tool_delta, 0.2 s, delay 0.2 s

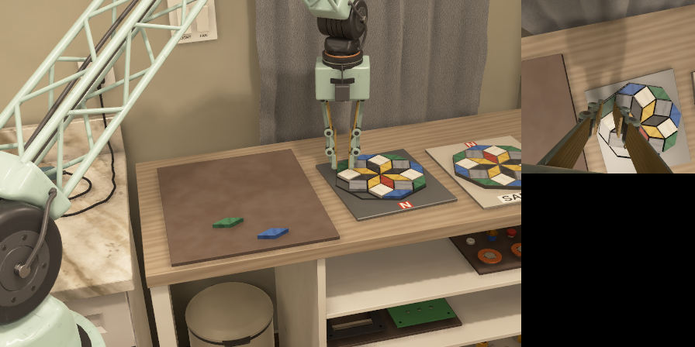R 152 749 1441, 0 100 0, 99 0 -12, 25. Camera 792, -3 48 88, 100 6 0

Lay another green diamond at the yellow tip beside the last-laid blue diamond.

R500500501500500500515
